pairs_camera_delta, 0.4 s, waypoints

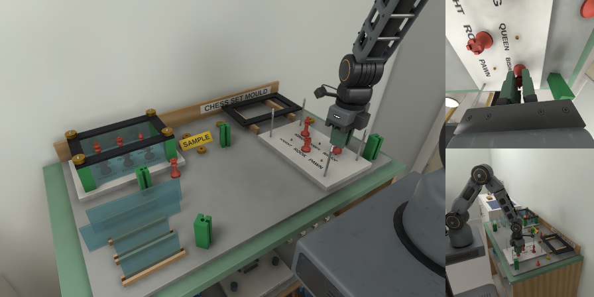R 306 -22 742, 0 81 58, 79 -36 50, 13. Base. Camera 495, -1 -81 -58

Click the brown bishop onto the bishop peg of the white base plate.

position x=+0 y=+9 z=+6 rotation rx=+0.1 ry=+0.0 rz=+0.0 grip=-13 | base forward=+0 left=+0 turn_left=+0.0
